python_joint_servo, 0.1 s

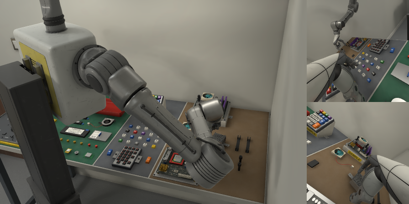R joints 14 54 -44 117 31 -50 28, 538 -254 80, 1 2 -100, 86 51 2, 44, tips 12 9 134, 16 92 135, 7 47 80, -11 43 71. L joints 27 72 -65 139 58 -42 -11, 378 192 133, 0 0 -100, -14 99 0, 104, tips 9 10 133, 25 -112 135, 7 -113 135, -11 -113 131. Torso joints 907. Base. Camera -307 -903 880, 54 67 -51, 75 -66 -7
right.servo_j([0.246, 0.939, -0.768, 2.042, 0.543, -0.873, 0.482])
right.gripper.move(0.044)
right.move_thumb(0.012, 0.009, 0.134)
right.move_index(0.016, 0.092, 0.135)
right.move_middle(0.007, 0.047, 0.080)
right.move_ring(-0.011, 0.043, 0.071)
left.servo_j([0.472, 1.255, -1.129, 2.433, 1.008, -0.729, -0.198])
left.gripper.move(0.104)
left.move_thumb(0.009, 0.010, 0.133)
left.move_index(0.025, -0.112, 0.135)
left.move_middle(0.007, -0.113, 0.135)
left.move_ring(-0.011, -0.113, 0.131)
torso.move(0.907)
base.move(0.000, 0.000, 0.000)

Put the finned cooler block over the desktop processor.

right.servo_j([0.255, 0.808, -0.714, 1.945, 0.379, -0.987, 0.646])
right.move_thumb(0.011, 0.009, 0.134)
right.move_middle(0.006, 0.047, 0.080)
